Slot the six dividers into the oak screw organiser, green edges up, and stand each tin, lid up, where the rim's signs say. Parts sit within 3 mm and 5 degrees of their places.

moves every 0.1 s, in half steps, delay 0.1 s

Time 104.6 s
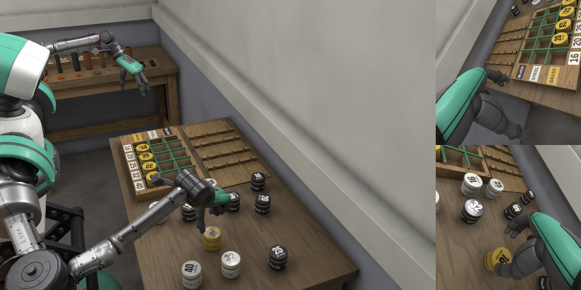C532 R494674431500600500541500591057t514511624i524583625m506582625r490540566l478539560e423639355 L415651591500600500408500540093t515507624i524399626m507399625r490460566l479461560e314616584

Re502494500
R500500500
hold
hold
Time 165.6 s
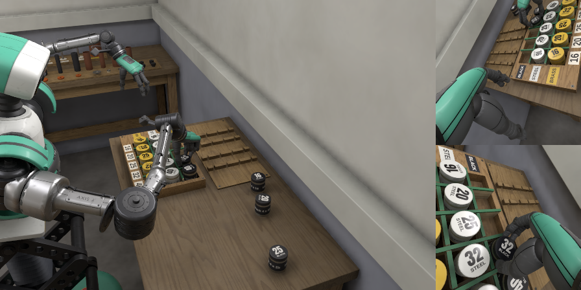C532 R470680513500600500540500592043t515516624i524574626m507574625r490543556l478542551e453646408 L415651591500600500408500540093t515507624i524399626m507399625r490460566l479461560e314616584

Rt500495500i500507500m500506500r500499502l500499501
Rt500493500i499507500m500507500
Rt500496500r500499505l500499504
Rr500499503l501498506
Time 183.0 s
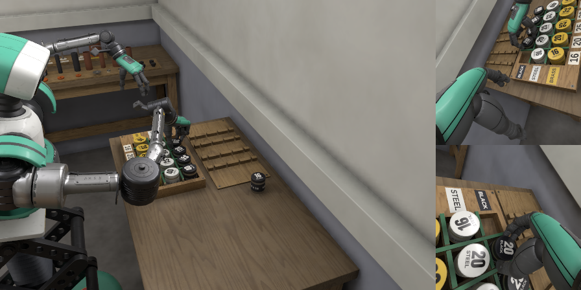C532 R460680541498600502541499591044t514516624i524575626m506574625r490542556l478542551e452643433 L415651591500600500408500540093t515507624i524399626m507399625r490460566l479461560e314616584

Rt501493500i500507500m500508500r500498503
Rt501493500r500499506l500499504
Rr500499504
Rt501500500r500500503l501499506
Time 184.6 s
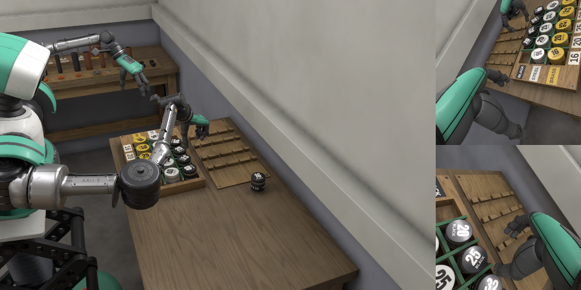C532 R480672527499600502562500578058t515511624i524583626m506583625r490540566l478539559e454638423 L415651591500600499408500540093t515507624i524399626m507399625r490460566l479461560e314616584

R593500437498532498500
R593500437498534500500
R591500436498534500500
R591500434498534500500e501490486
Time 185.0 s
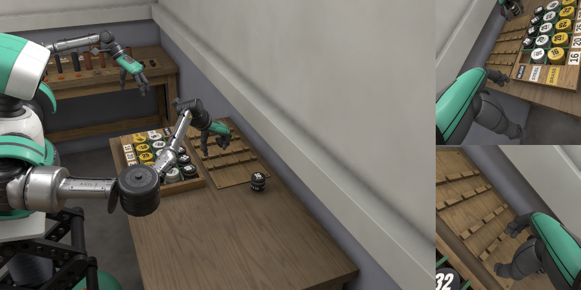C532 R498672514499600501579500562058t515511624i524583626m506583625r490540566l478539559e455637417 L415651591500600500408500540093t515507624i524399626m507399625r490460566l479461560e314616584

R586500438498534498500e501488490
R580500443498534498500e500490498
R577504447498526498500e500496502
R580510445
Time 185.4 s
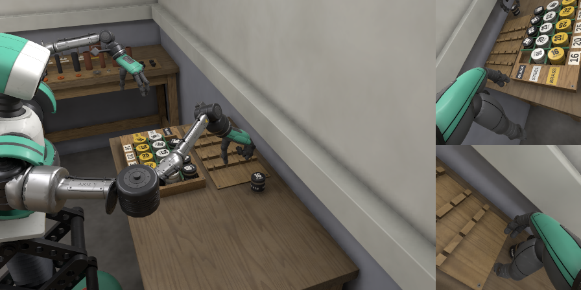C532 R516672501500600500591500541058t515511624i524583626m506583625r490540566l478540559e455636415 L415651591500600500408500540093t515507624i524399626m507399625r490460566l479461560e314616584

R571514449
R556514459
R534508477
R513502491
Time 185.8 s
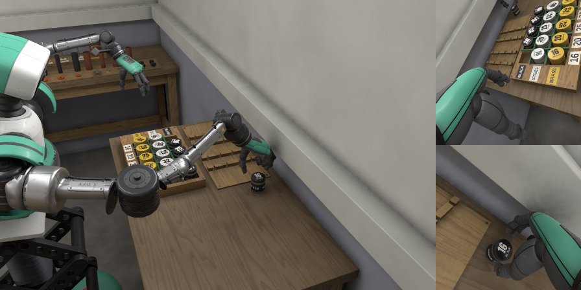C532 R530674491500600500593500536058t515511624i524583626m506583625r490540566l478540559e455636415 L415651591500600500408500540093t515507624i524399626m507399625r490460566l479461560e314616584

hold
hold
R502500500
R504512500
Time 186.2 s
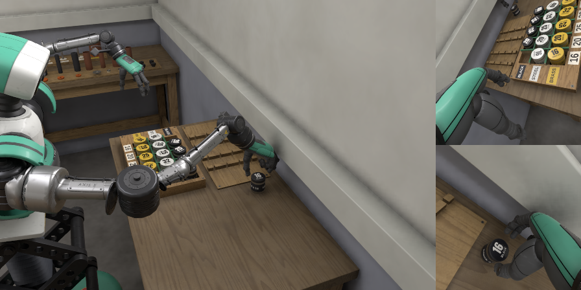C532 R532675490500600500593500536057t515511624i524583626m506582626r490540566l478540559e455636415 L415651591500600500408500540093t515507624i524399626m507399625r490460566l479461560e314616584

R504526500t500503500i500497500m500497500
R502534502t500505500i500495500m500495500
R498530502t500505500
R498514502t500505500i500495500m500495500
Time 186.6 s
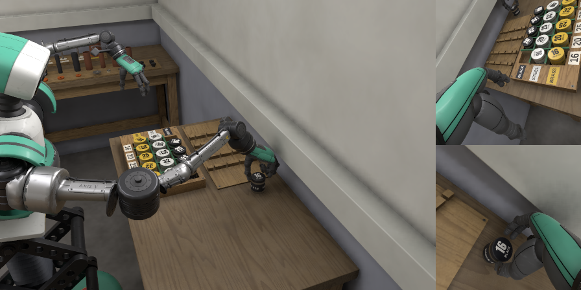C532 R533680490500600500593500536051t515514624i524579626m506579626r490540566l478540559e455638416 L415651591500600500408500540093t515507624i524399626m507399625r490460566l479461560e314616584

Rt500504500i500495500m500495500
Rt500499500i500495500m500495500
Ri500494500m500495500
R500500500t500501500i499499500m500499500
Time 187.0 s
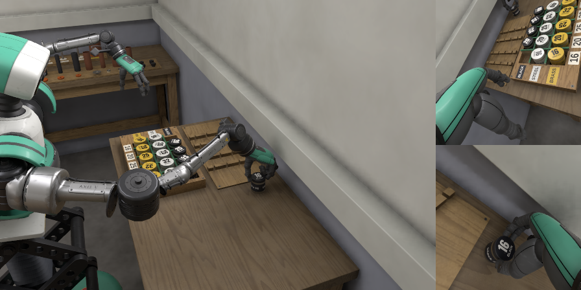C532 R532681490500600500593500536044t515515624i524574626m506574626r490540566l478540559e455639416 L415651591500600500408500540093t515507624i524399626m507399625r490460566l479461560e314616584

Rt500511499i499498499m500498499r500500499l501500499
R498498500t501520497i499495499m500495498r500500497l501500497
R492486497t501523496i499492498m500491497
R484472494t501519496i499490498m500490497r500500497
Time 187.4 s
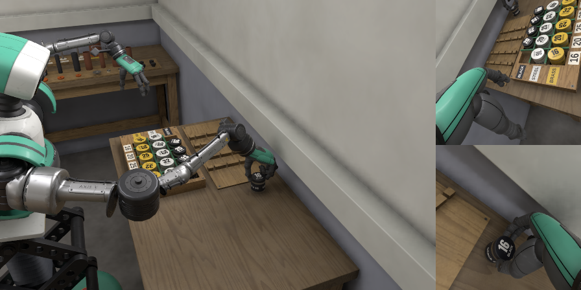C532 R532681490500600500593500536040t515518624i524574625m506573625r490540564l479540557e454639416 L415651591500600500408500540093t515507624i524399626m507399625r490460566l479461560e314616584

R471452487t501520496i499488498m499488497r500500497l500500498e501480466
R457440484l500500498e500474456
R458426498500498502500r500500497l500500498
R460424518500494502500r500500497l500501498
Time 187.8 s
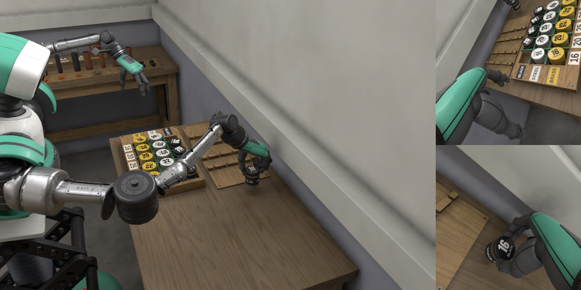C532 R526672488501600500593499536040t515518624i524573625m506572626r490540561l479540555e455636409 L415651591500600499408500540093t515507624i524399626m507399625r490460566l479461560e314616584

R451444547500484502500
R433476566500474500500m500489496r500501498l500501498
R420496577500470500500
R416498578500470500500e500500524
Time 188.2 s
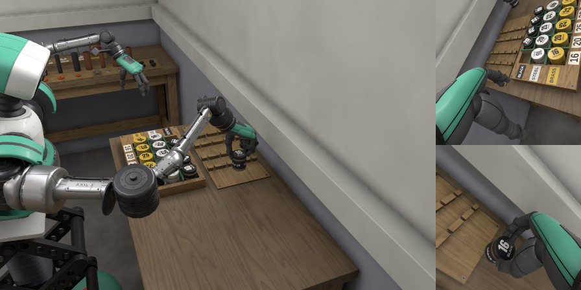C532 R515663498500600500588500548040t515518625i524573626m506572625r491541558l479541553e455633411 L415651591500600499408500540093t515507624i524399626m507399625r490460566l479461560e314616584

R416498580500470502500r499501499l500501499e499496530
R416498578500470502500
R416500578500470500500
R416498578502470500500r500501499l500500499
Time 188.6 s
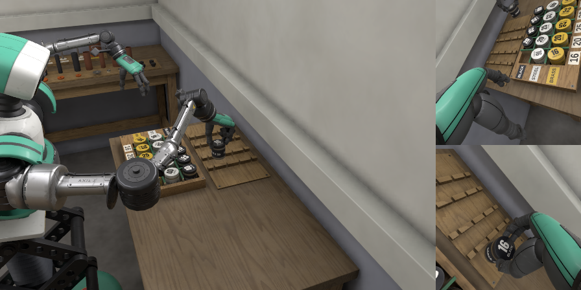C532 R498663514500600499576501565040t515518625i524573626m506572625r490542557l478542552e455633417 L415651591500600500408500540093t515507624i524399626m507399625r490460566l479461560e314616584

R416498578502470500500
R416498578502470502500e493498552
R416498578500470500500e491494555
R418498578500470500500e486496559
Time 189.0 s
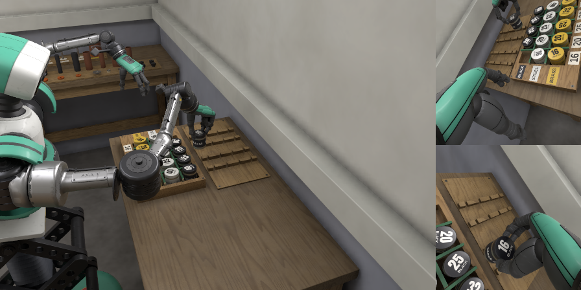C532 R481663530499600500561500580040t515518625i524573626m506572625r490542556l478542551e454633427 L415651591500600500408500540093t515507624i524399626m507399625r490460566l479461560e314616584

R420500577500468500500e482502559
R423498573502470500500e480500558
R425504567502480500500e480500556
R430506561e479498554
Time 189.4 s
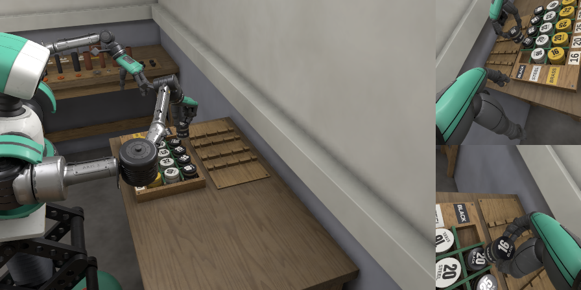C532 R465663546500600500542500591040t515518625i524573626m506572625r490542556l478542551e451633439 L415651591500600500408500540093t515507624i524399626m507399625r490460566l479461560e314616584

R443508549500498500500
R457504534
R476504516
hold
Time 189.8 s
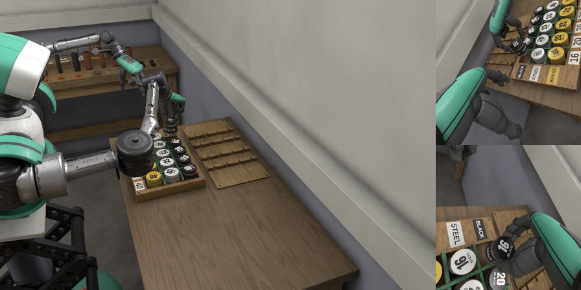C532 R454665555500600500541501591040t515518625i524573626m506572625r490542556l478542551e447633448 L415651591500600500408500540093t515507624i524399626m507399625r490460566l479461560e314616584

hold
hold
R502508500
R502520502
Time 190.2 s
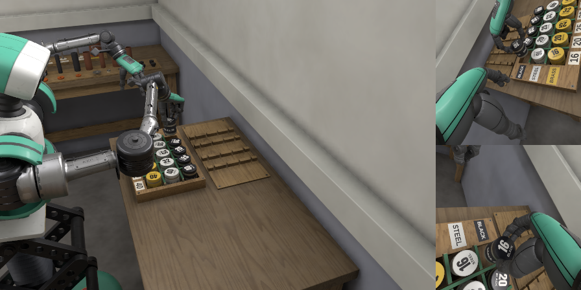C532 R454665555500600500541500591040t515518625i524573626m506572625r490542556l478542551e447633449 L415651591500600500408500540093t515507624i524399626m507399625r490460566l479461560e314616584

R502534500
R500542500
R500544500
R500542500
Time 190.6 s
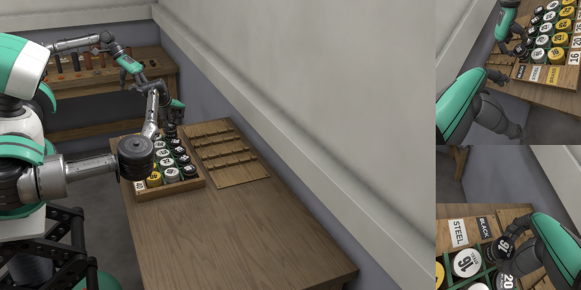C532 R454672555500600500541500591040t515518625i524573626m506572625r490542556l478542551e447636449 L415651591500600500408500540093t515507624i524399626m507399625r490460566l479461560e314616584

R500534500
R500526498t501516497i499492499m500492498r500501500
R500516498t500505499i500497499m500497499r500501500
Rt500499500i500501500m500501500r500499500
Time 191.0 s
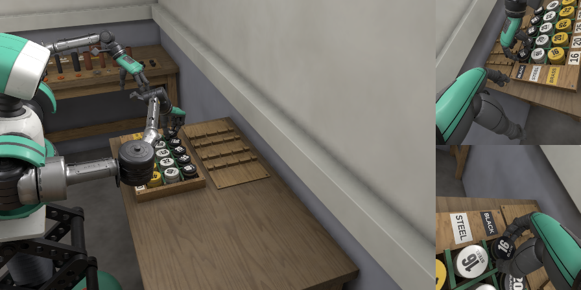C532 R454679555500600500541500591040t515518625i524573626m506572626r490543556l478542551e446640448 L415651591500600500408500540093t515507624i524399626m507399625r490460566l479461560e314616584

Rt500499500m500501500r500499500
R500500500t500499500i500502500m500502500
Rt500498500i500503500m500502500
Rt500495500i500506500m500507500r500500501l500499501
Rt500494500i500507500m500508500r500498503
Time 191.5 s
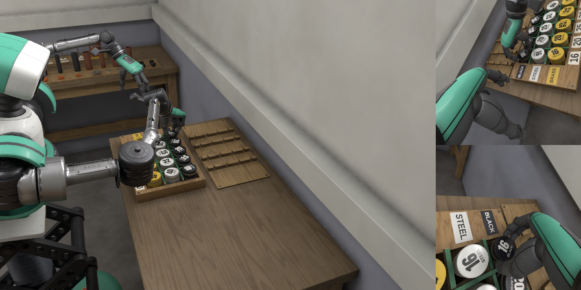C532 R454680555500600500541500591046t515515625i524576626m506575626r490542556l478542551e446640448 L415651591500600500408500540093t515507624i524399626m507399625r490460566l479461560e314616584

Rt500496500r500499506l500499504
Rt500499500
R498490500r500500503l501499506
R498470500r500500502l501500503e502480500
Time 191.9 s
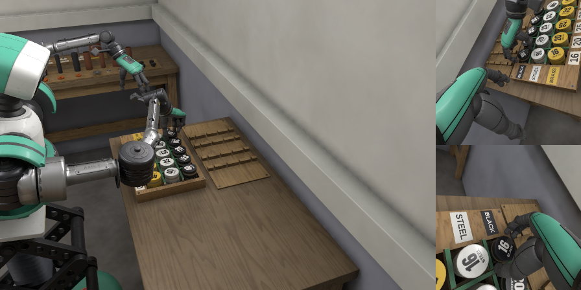C532 R454680555500600500541500591057t515510625i524582626m506582626r490541562l478540554e446640448 L415651591500600500408500540093t515507624i524399626m507399625r490460566l479461560e314616584

R501448492r500500502l500500503e506470497
R500430476r500500502l500500502e512466481
R501428452t500496500i500505500m500505500r500500502
R501438424t500490500i500510500m500510500r500500502
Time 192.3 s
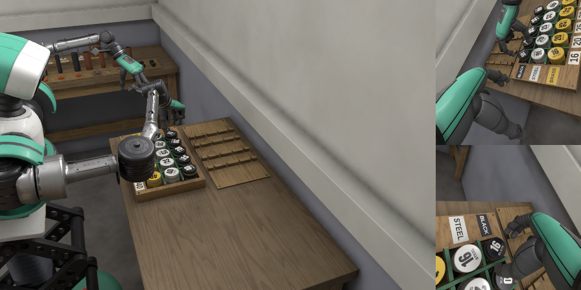C532 R454669552500600500541500591057t515511625i524582626m506582626r490541564l478540558e448636447 L415651591500600499408500540093t515507624i524399626m507399625r490460566l479461560e314616584

R504456402t500485500i500515500m500515500
R503468392t500485500m500514500l501499501
R501474392i500509500e522496402
R501476392
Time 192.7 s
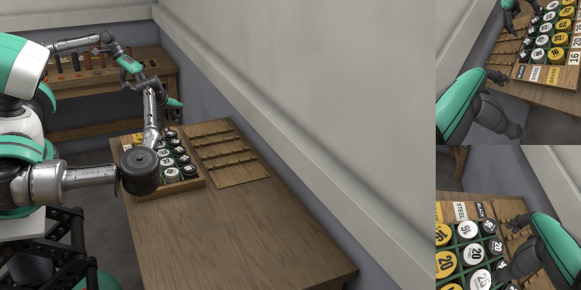C532 R455660533500600501541499591089t514494625i524598626m506598626r490541566l479539559e453634431 L415651591500600499408500540093t515507624i524399626m507399625r490460566l479461560e314616584

R501474392
R501476390
R501476390
R501476390
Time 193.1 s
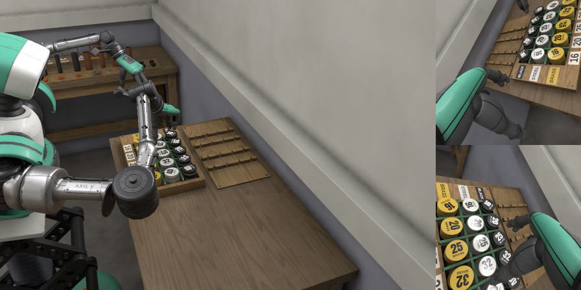C532 R455655511501600501541499591093t515493624i524601626m506601626r490541566l479539560e455634411 L415651591500600499408500540093t515507624i524399626m507399625r490460566l479461560e314616584

R501476392e480492398
R501476392
R503476392
R502476394
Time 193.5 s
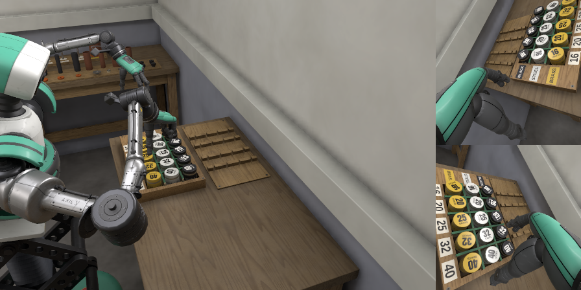C532 R454650489501600501541499591093t515493624i524601626m506601626r490541566l479539560e451633390 L415651591500600499408500540093t515507624i524399626m507399625r490460566l479461560e314616584

R501478404
R499482424
R501488448
R501494474
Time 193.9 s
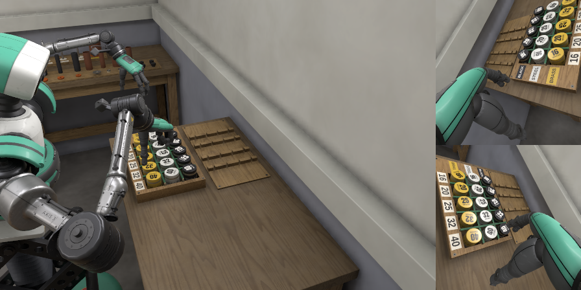C532 R454646472501600500541499591093t515493624i524601626m506601626r490541566l479539560e442632373 L415651591500600500408500540093t515507624i524399626m507399625r490460566l479461560e314616584

hold
hold
hold
hold
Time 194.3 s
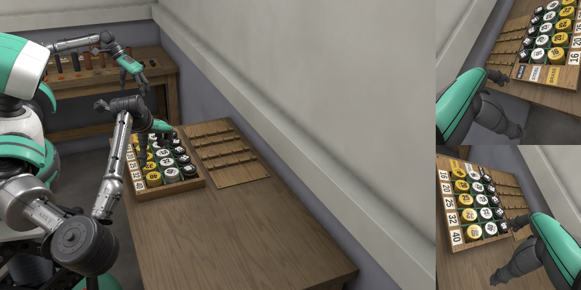C532 R454646470500600500541500591093t515493624i524601626m506601626r490541566l479539560e440632370 L415651591500600499408500540093t515507624i524399626m507399625r490460566l479461560e314616584

hold
hold
hold
hold
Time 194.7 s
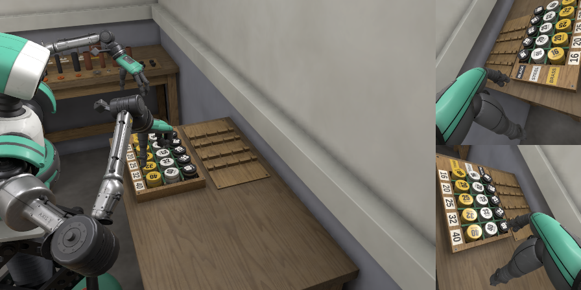C532 R454646470500600500541500591093t515493624i524601626m506601626r490541566l479539560e440632370 L415651591500600500408500540093t515507624i524399626m507399625r490460566l479461560e314616584

hold
hold
hold
hold
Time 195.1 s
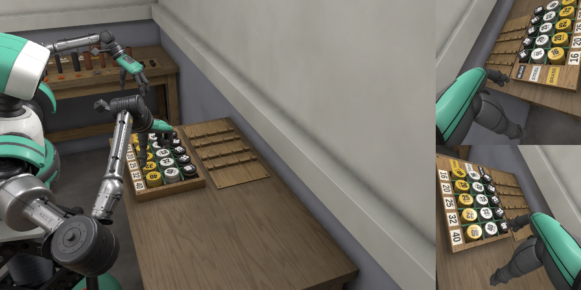C532 R454646470500600500541500591093t515493624i524601626m506601626r490541566l479539560e440632370 L415651591500600500408500540093t515507624i524399626m507399625r490460566l479461560e314616584

done
